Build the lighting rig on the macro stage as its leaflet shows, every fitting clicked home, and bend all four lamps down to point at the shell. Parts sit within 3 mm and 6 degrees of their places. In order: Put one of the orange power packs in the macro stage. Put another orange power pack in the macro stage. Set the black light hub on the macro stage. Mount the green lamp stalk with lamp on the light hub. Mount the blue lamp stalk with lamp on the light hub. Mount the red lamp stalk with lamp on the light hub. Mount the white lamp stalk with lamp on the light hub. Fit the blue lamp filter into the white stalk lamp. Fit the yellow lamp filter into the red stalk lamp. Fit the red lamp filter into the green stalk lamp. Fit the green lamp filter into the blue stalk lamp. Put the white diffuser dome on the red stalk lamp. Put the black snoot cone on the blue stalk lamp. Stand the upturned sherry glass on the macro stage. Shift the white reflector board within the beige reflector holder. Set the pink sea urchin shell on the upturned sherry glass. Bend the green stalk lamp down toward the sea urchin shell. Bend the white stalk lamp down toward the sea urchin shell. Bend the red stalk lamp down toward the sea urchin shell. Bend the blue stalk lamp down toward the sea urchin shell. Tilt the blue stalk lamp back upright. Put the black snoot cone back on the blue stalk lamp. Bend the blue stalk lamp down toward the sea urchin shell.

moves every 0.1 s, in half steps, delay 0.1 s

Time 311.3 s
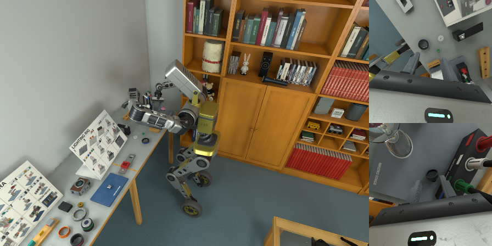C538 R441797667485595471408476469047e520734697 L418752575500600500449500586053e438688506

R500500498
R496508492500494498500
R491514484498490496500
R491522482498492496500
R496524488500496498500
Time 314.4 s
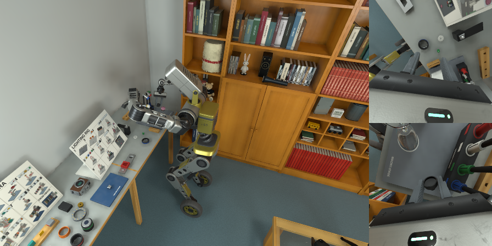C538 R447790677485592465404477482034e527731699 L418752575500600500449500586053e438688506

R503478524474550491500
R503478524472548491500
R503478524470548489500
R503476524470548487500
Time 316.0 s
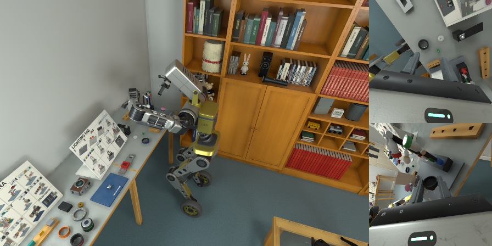C538 R447769693451554432467561572034e539730700 L418752575500600500449500586053e438688506

R488474500457528476500
R488474498455526474500
R488474496455524474500
R486476495453522474500
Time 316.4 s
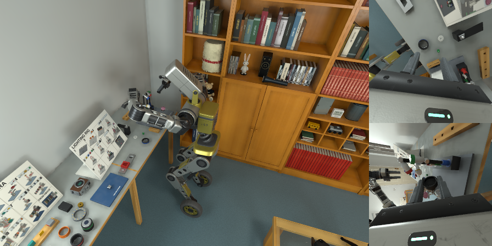C538 R445763694445541428494585552034e539730700 L418752575500600500449500586053e438688506

R486474495453520474500
R486474495453518474500
R486474493453516472500
R484474491451514472500
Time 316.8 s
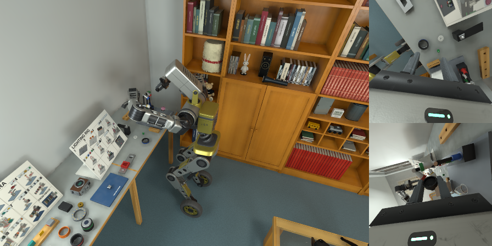C538 R442758693440527424518596520034e537731700 L418752575500600500449500586053e438688506

R484474491451514472500e496494500
R484474493451512472500e494496500
R486474493451508472500
R486480491449506472500
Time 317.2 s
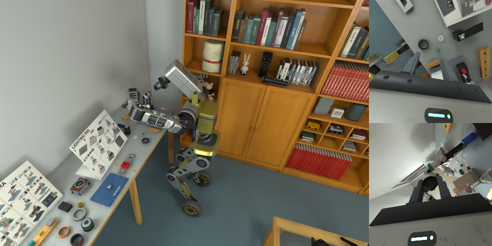C538 R439752691437512424539590482034e536731700 L418752575500600500449500586053e438688506

R484482491449504472500
R484486489449502472500
R483490487451500474500
R483496485451498474500
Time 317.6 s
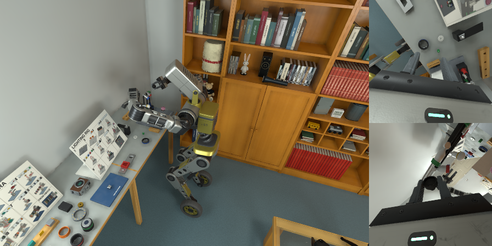C538 R435748689435496424555567450034e534733699 L418752575500600500449500586053e438688506

R483502485449496472500
R481506483449494472500
R481508483449492474500
R483510481451490476500
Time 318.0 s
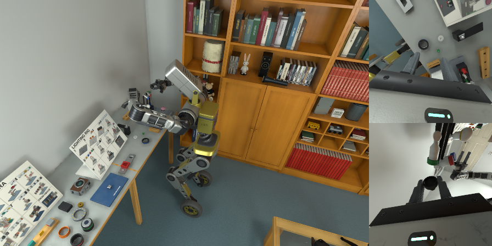C538 R432748685435481426567532433034e531736699 L418752575500600500449500586053e438688506

R483510483457490478500
R483510483474494487500
R485512483
R485512483498500500500
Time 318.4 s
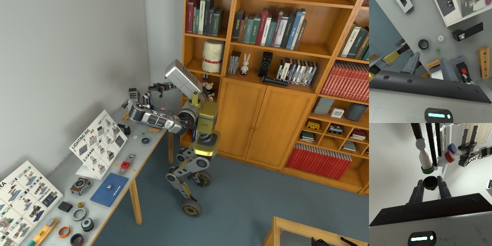C538 R428750681436470430574501433034e526740697 L418752575500600500449500586053e438688506

R485510485
R490508490
hold
hold
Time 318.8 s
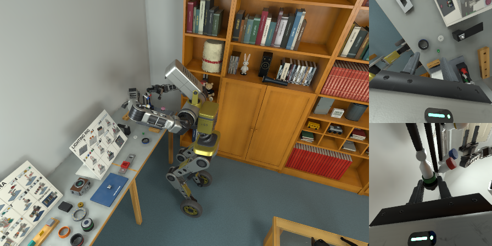C538 R425752678436469430574500433034e524742696 L418752575500600500449500586053e438688506

hold
R502506500
R502512500
R502516500
R500514500
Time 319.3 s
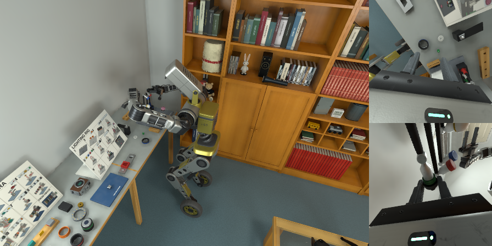C538 R425754678436469430574500433034e524742696 L418752575500600500449500586053e438688506

hold
hold
hold
R500514502
R502522502
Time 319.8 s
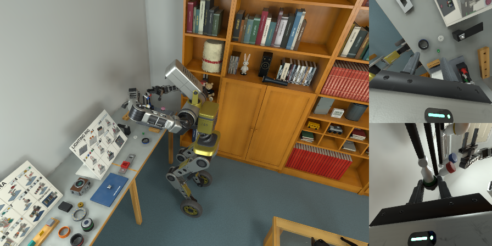C538 R425755678436468430574500433034e523743696 L418752575500600500449500586053e438688506

R502522502
hold
R500522502
hold
hold
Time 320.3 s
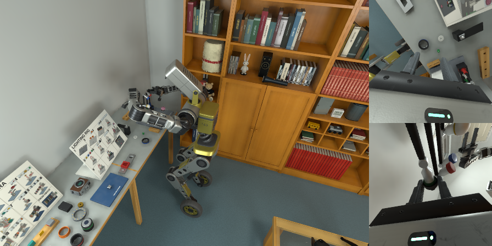C538 R425755678437467430574501433034e522744695 L418752575500600500449500586053e438688506

R502516502
R502510502
R500504502e504486504
R500498500
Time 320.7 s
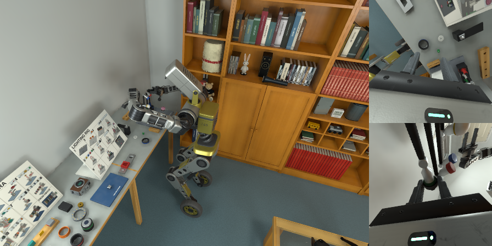C538 R425755678436468430574500433034e523744696 L418752575500600500449500586053e438689506

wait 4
R502496502
hold
hold
R500496502500500500512
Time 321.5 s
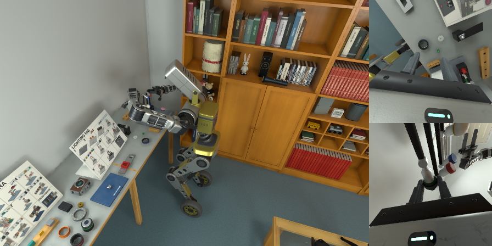C538 R425755678436469430574500433034e523742696 L418752575500600500449500586053e438688506

R500498502
hold
R500504500
R500510498508500494500
